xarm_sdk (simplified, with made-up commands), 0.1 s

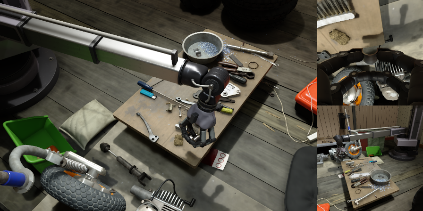R 858 596 86, 11 -36 -93, 96 29 0, 19, tips 18 -17 132, 18 18 131, -18 6 131, -18 -5 131. Camera 1398 327 1033, -60 18 -78, 39 92 -8
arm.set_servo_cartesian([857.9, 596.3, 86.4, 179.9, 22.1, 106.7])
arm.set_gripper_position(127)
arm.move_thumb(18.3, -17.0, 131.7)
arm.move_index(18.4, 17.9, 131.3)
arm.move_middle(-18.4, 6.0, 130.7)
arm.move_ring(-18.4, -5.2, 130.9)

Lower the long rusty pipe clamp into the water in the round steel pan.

arm.set_servo_cartesian([857.8, 596.5, 85.3, 179.9, 22.1, 106.7])
arm.set_gripper_position(29)
arm.move_thumb(18.4, -8.2, 127.1)
arm.move_index(18.4, 4.8, 124.2)
arm.move_middle(-18.4, -4.4, 123.8)
arm.move_ring(-18.4, 6.5, 123.7)
